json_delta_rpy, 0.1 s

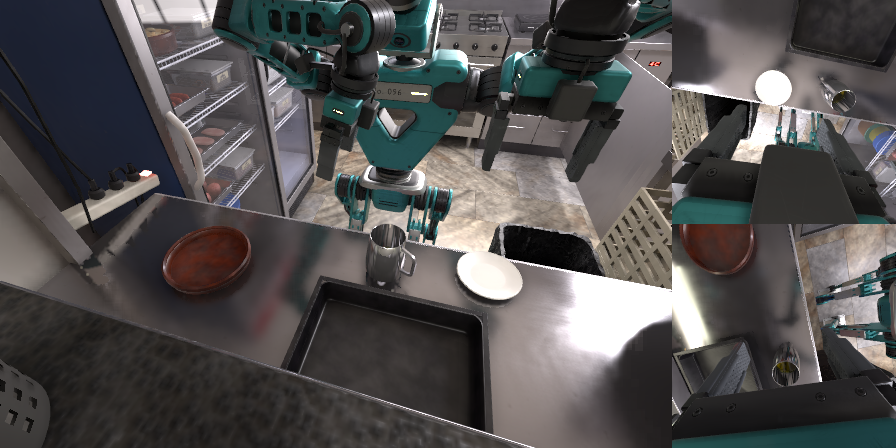R 417 -60 1106, -1 -23 -97, -100 6 0, 94. L 471 228 1168, 0 0 -100, 0 -100 0, 94. Camera 894 96 1397, -70 -24 -67, -29 96 -3

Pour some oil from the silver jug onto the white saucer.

{"right": {"position": {"x": -2.0, "y": 5.0, "z": -5.5}, "rotation": {"roll": -2.3, "pitch": 0.2, "yaw": 6.0}}}
